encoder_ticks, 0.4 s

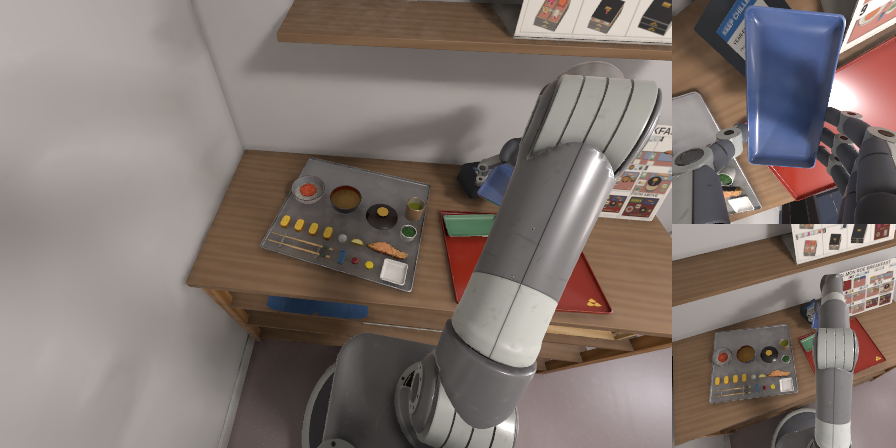R joints 9 39 -16 80 -9 74 69, 658 -207 147, 0 0 -100, -44 -90 0, 93, tips 0 -59 176, 30 58 178, 0 57 178, -30 56 178. Torso joints 748. Base. Camera 11 171 767, 56 11 -82, 19 -98 0
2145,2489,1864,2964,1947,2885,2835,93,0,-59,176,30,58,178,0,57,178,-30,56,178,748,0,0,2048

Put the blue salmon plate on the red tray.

2166,2514,1757,2949,2016,2906,3101,78,0,-36,174,30,46,178,0,45,177,-30,45,178,748,0,0,2048
